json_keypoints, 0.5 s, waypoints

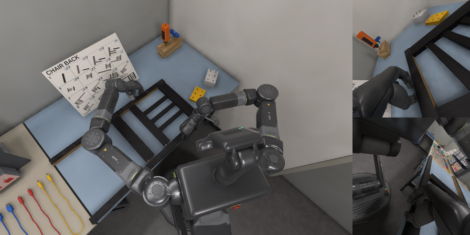R 308 -2 18, -2 -1 -100, -54 84 1, 20, tips 15 30 124, 23 64 125, 7 65 126, -10 40 66, -21 39 60. L 644 232 20, 2 0 -100, -55 84 -1, 20, tips 16 -29 124, 22 -64 125, 7 -64 125, -10 -40 66, -22 -39 60. Base. Camera 37 206 930, 40 -17 -90, -26 -96 7
{"right": {"points": [311.4, -1.7, 138.4, 319.3, -19.1, 18.3, 297.6, 14.3, 18.6], "thumb": [15.1, 29.6, 124.1], "index": [23.4, 64.0, 125.0], "middle": [7.1, 64.8, 125.5], "ring": [-9.8, 40.4, 66.0], "little": [-21.0, 39.4, 59.9]}, "left": {"points": [640.7, 232.0, 140.3, 632.6, 249.0, 20.2, 654.6, 215.7, 20.6], "thumb": [15.6, -29.4, 124.2], "index": [22.4, -64.4, 125.3], "middle": [6.6, -64.3, 125.5], "ring": [-10.0, -40.2, 65.9], "little": [-21.6, -38.9, 59.6]}, "base": [0.0, 0.0, 0.000]}

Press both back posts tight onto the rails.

{"right": {"points": [307.3, -9.1, 136.7, 316.2, -24.8, 16.6, 297.6, 7.9, 16.8], "thumb": [15.2, 29.1, 124.3], "index": [23.4, 64.1, 125.1], "middle": [1.9, 59.9, 125.2], "ring": [-10.0, 40.3, 66.3], "little": [-20.7, 39.4, 60.1]}, "left": {"points": [646.8, 230.1, 137.3, 639.0, 245.8, 17.2, 657.0, 214.5, 17.4], "thumb": [15.0, -29.7, 124.1], "index": [29.0, -58.1, 124.2], "middle": [6.3, -64.7, 124.8], "ring": [-10.1, -40.3, 65.7], "little": [-21.3, -39.3, 59.5]}, "base": [-0.1, -0.1, 0.000]}
